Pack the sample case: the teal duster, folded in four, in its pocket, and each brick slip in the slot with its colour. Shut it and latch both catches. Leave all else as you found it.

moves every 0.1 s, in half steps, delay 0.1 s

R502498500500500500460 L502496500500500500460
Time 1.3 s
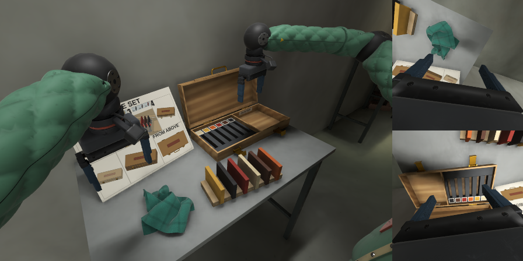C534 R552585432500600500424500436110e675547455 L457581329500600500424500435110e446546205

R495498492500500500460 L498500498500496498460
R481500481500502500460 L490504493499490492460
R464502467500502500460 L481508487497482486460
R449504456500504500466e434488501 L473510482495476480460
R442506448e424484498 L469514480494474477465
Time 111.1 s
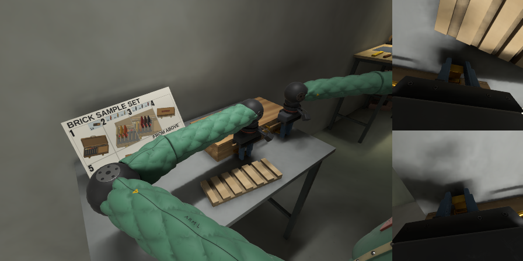C534 R601641440500600499416499446030e727581444 L546641405500600500416499446030e452587323

R496464504e494484504 L498464504
R493462508 L496462506
R491464509502500502507 L493466510
R489472511 L491472511
R489476511 L491476513
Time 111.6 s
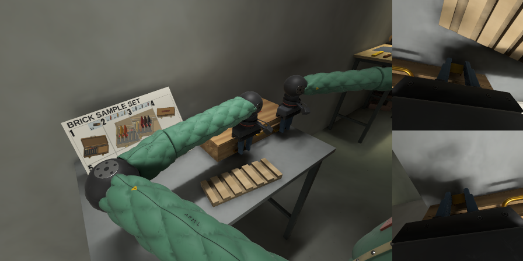C534 R600634442500600499416500446030e726578444 L545634407500600500416500446030e452584323

R491482509 L493482512
R491486509 L493486510502500500500
R491488509 L493488510
R491490509 L493490510
R491492509 L493492510
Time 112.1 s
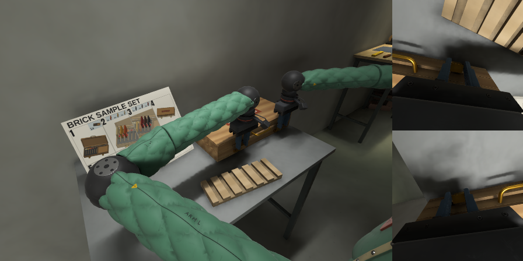C534 R598631446500600499416500446030e724577445 L543630410500600500416500446030e452582323

R494494506 L495494508
R496496502
hold
hold
R500498498500500500500 L500498498500500500500
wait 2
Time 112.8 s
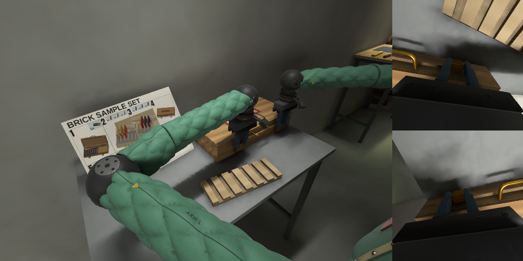C534 R597630447500600499416500446030e723577446 L542630412500600499416500446030e453582324

hold
R500496498
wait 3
R500496498500500500516 L500498498500500500516
hold
hold
L500496496
hold
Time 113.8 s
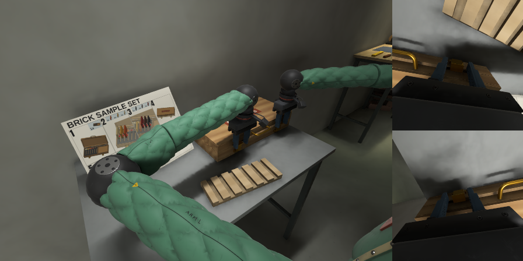C534 R597630447500600499416500446046e723577446 L542630412500600499416500446046e453582324

R503480488 L505480490502500500500
R509460481 L509460483
R522440472 L514440467
R537432463 L516430449
R557430458 L511430429
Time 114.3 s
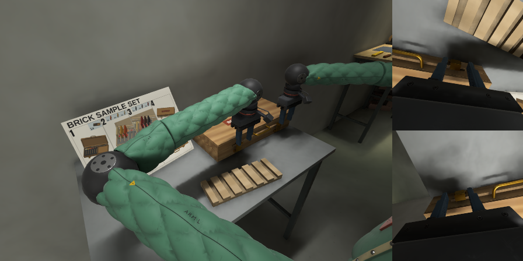C534 R601622443500600499416500446046e725576444 L545621407500600500416500446046e452578323

R573434455500500500500 L506434412
R584436452 L505438402e477468452
R588438452 L503438400e476468448
R575448459 L502448414e481474457
R556460470 L501460434
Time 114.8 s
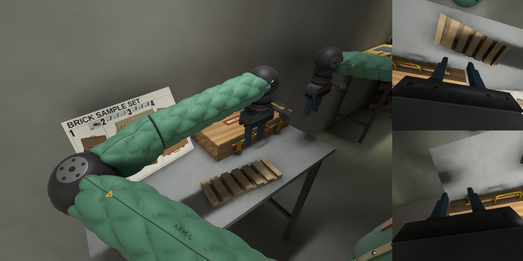C534 R621605432499600500416499446046e741579434 L547605384500600501416500446046e447569311

R533478482 L499476460
R511490493
R500496498
R498496498500500500500
R500496496
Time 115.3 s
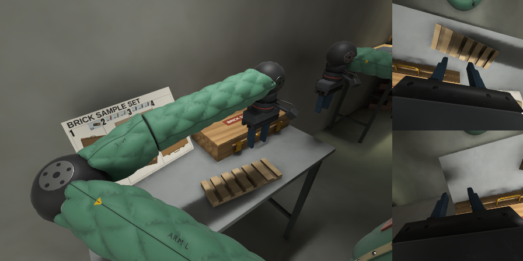C534 R626602429500600499416500446046e747581429 L547601378500600500416500446046e445565306

hold
hold
hold
hold
hold
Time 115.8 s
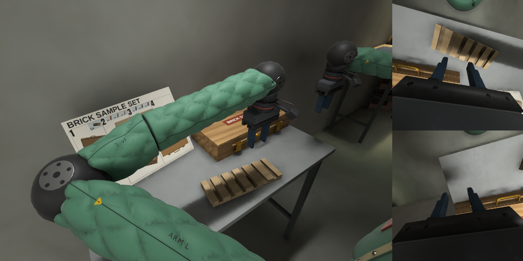C534 R627602429500600499416499446046e747581429 L547601378500600500416500446046e445565306

hold
hold
hold
hold
hold
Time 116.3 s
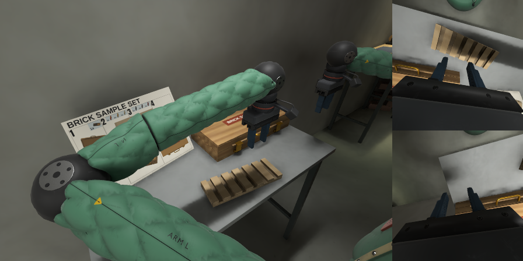C534 R627602429500600499416499446046e747581429 L547601378500600500416500446046e445565306

done
